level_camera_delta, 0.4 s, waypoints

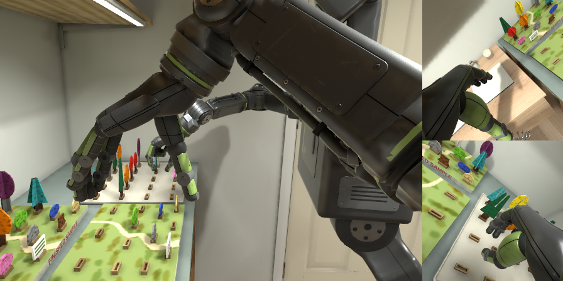R -158 328 953, -12 99 -3, -99 -12 -4, 27, tips 15 26 124, 24 68 125, 6 67 126, -10 41 66, -22 39 59. L -78 141 335, 0 100 0, 99 0 -13, 96, tips 15 12 123, 21 -106 124, 4 -106 125, -13 -107 122, -28 -104 102. Base. Camera 1282, 1 24 97, 100 -2 0

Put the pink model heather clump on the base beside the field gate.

R523516640502499501499t500500500i500500500m500500500r500500499l500500499 L501499501500500500500
